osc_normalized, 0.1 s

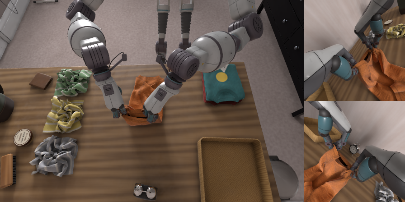R 884 -246 963, 13 4 -99, 94 32 14, 0, tips 21 45 153, 30 64 155, 4 57 153. L 893 -103 966, 11 -7 -99, -80 58 -14, 0, tips 24 -53 151, 31 -72 154, 6 -65 151. Base. Camera 1135 -60 1641, -41 -8 -91, -6 100 -6

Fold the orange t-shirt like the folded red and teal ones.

[-0.013, -0.001, 0.005, 0.000, 0.000, 0.000, 1.00, 0.000, 0.000, 0.000, 0.000, 0.000, 0.000, 0.000, 0.000, 0.000, -0.013, 0.004, 0.005, 0.000, 0.000, 0.000, 1.00, 0.000, 0.000, 0.000, 0.000, 0.000, 0.000, 0.000, 0.000, 0.000, 0.000, 0.000, 0.000]
